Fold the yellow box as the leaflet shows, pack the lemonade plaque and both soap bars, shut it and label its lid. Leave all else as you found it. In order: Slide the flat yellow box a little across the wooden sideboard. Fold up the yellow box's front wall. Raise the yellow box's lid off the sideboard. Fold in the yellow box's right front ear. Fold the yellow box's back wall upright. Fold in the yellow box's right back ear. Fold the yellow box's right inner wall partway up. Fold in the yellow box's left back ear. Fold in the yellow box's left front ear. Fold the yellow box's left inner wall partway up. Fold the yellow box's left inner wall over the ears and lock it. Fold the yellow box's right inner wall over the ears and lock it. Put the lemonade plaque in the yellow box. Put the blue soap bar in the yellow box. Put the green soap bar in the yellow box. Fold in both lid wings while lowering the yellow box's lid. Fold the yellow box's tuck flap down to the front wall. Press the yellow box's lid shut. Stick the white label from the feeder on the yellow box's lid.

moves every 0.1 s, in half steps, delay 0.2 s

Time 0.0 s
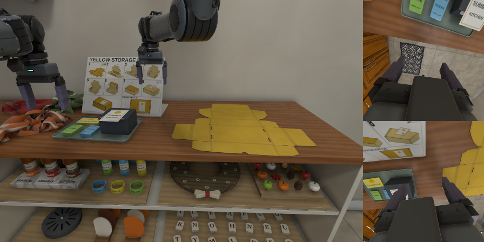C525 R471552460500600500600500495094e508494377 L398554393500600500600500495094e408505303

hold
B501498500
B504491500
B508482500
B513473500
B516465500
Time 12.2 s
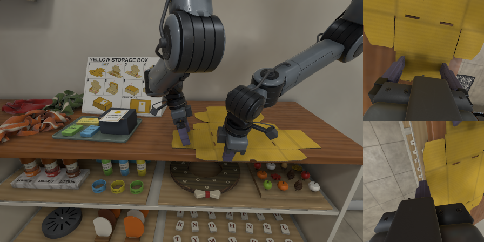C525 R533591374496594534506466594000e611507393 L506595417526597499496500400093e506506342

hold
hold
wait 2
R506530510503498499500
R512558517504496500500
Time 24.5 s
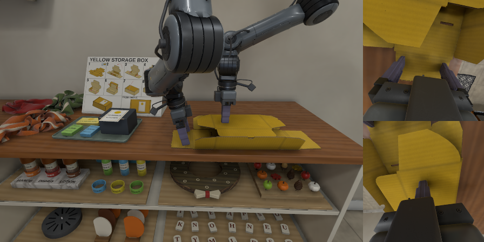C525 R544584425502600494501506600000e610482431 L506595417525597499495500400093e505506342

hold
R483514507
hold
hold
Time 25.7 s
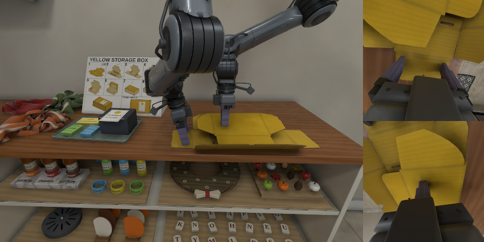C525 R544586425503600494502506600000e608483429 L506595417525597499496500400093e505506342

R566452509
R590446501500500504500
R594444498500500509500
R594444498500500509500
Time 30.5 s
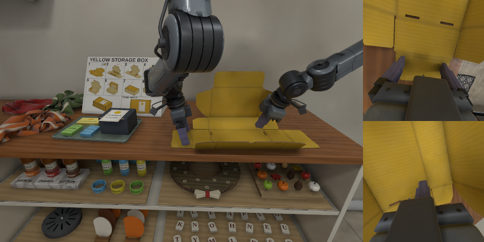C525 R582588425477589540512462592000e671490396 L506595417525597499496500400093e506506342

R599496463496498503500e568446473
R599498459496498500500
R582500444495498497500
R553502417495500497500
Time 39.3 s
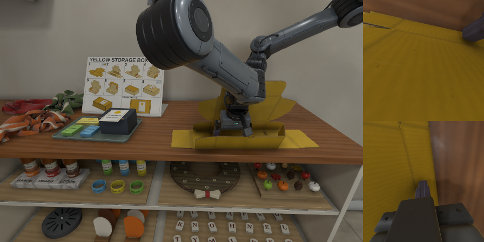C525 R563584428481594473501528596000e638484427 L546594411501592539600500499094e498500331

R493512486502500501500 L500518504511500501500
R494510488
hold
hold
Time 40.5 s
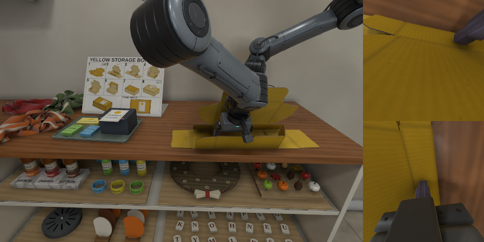C525 R562586426483596476501525597000e637485427 L546594411501589546600500499094e497500330

hold
R504510491497500501500
R518496504488500503500
R537478520478502505500
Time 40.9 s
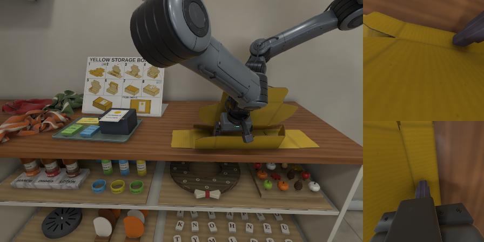C525 R562587426483595475501525597000e637486426 L546594411501589547600500499094e497500330

R561464529476498504500
R569452528478494505500
R569438522485490504500
R570428516492490503500
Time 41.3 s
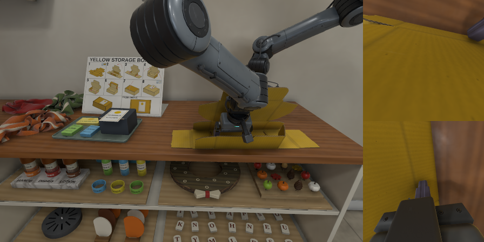C525 R571581431480590462499539592000e643480430 L546594411501588547600500499094e497500330

R567424517502498501500e576452503
R565424518511506501500
R561426520516512499500
R553434528518516500500e577450481
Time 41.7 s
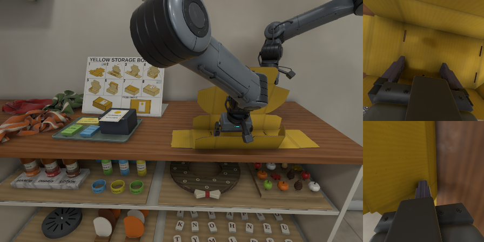C525 R586565434480589459495541591000e660470430 L546594411501588547600500499094e497500330

R535460543521518499500e553460486
R521486559524518500500e534480485
R529508556527510504500
R553524547528500507500
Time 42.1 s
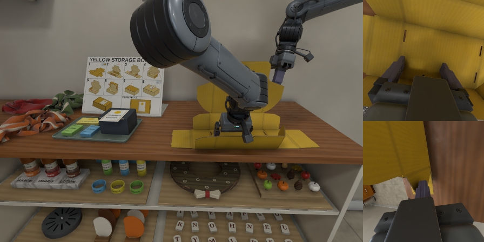C525 R595553442476594476506526596000e673462425 L546594411501588547600500499094e498500330

R569542531525490508500
R571558518523486511500
R553578505522492515500
R531588499519500516500
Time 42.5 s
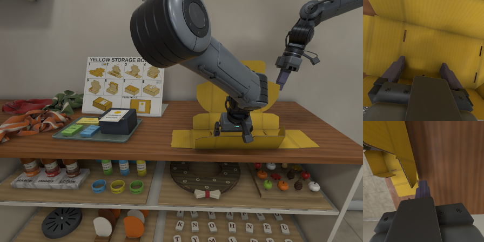C525 R606560451471596494504507600000e683462415 L546594411501589547600500499094e497500330

R517586497515504514500
R510572498515504511500
R505540498510504507500
R503512499
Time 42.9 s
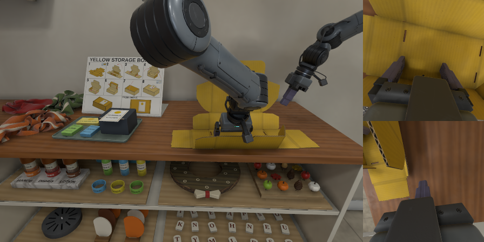C525 R613578451461592506503495600000e685469406 L546594411501588547600500499094e497500330

R501500503
Re498496508
hold
hold
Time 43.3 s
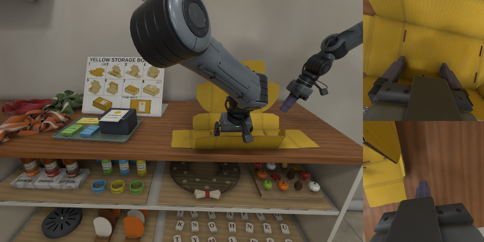C525 R613581450460591510505491600000e685469406 L546594411501588547600500499094e497500330

hold
hold
hold
R489526499501502503500
R476546495501502507500
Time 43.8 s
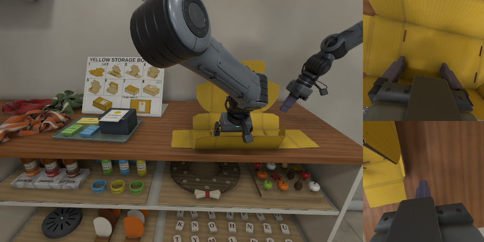C525 R613581450460591510505492600000e685469406 L546594411501588547600500499094e497500330

R462536473501502507500
R462512455502502505500
R475498437510506502500
R491490431520510501500
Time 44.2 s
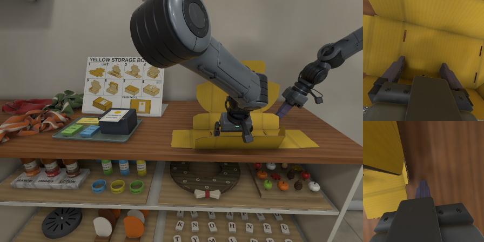C525 R605588445455589511506491599000e682475404 L546594411501588547600500499094e498500330

R485492429525512499500
R471494435527512495500
R452496446520510490500
R441498461511506485500e467540495
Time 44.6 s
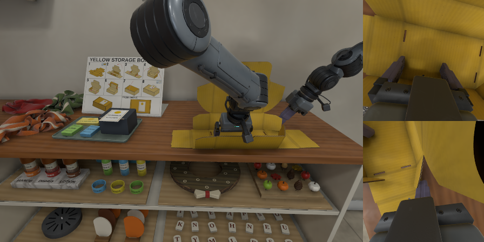C525 R600586430458586529514474596000e686477391 L546594411501588547600500499094e497500330

R429504477504502482500
R426508492501500480500
R432512508501500480500
R445512518500500482500
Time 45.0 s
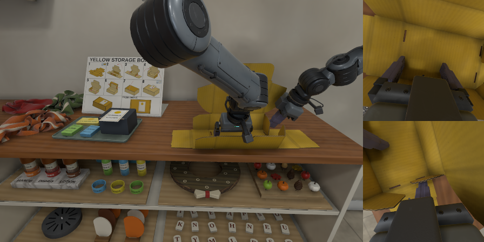C525 R586587424470589534513468594000e676487393 L546594411501588547600500499094e498500330

R469508514
R496502505
R527494484492498498500
R550488470483496499500
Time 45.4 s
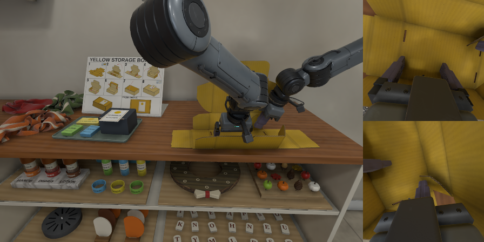C525 R578589427478591534510467594000e668492396 L546594411501588547600500499094e498500330

R565486467476494495500e544468492
R567484470473494492500e535470501
R568484479471494486500
R570488483472494484500
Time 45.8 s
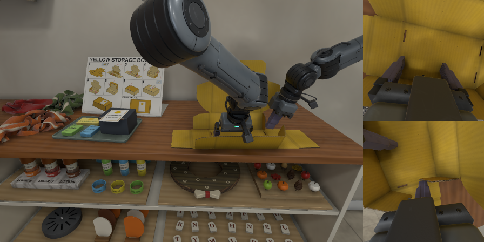C525 R590586420480596518506483598000e676486394 L546594411501588547600500499094e497500330

R570492487478496485500
R566498487485498486500
R541502493491500491500
hold
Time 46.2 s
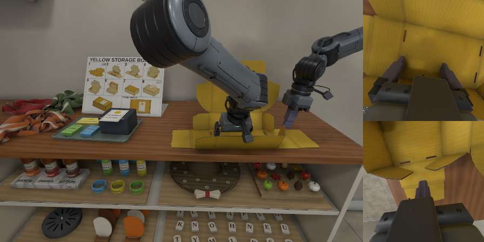C525 R605584416490599502502499600000e680483395 L546594411501588547600500499094e497500330

hold
R501500503
hold
hold
hold
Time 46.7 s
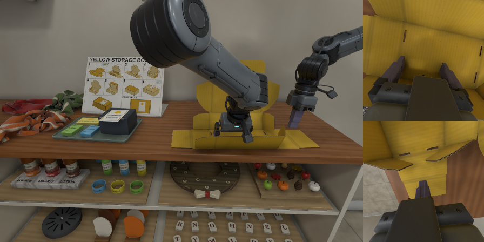C525 R606584416491600500502500600000e680483395 L546594411501588547600500499094e498500330

R528504502499498497540
R552508503500496496540
R564508501501496494540
R564510501501498494540
R564510501501498494540
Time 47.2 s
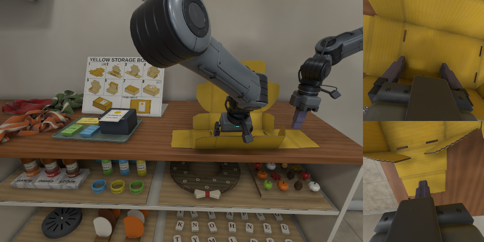C525 R613585416493600500500500600004e683480393 L546594411501588547600500499094e497500330

R564510501501496494540
R562510501501496494500
R555512502501498494500
R529530500
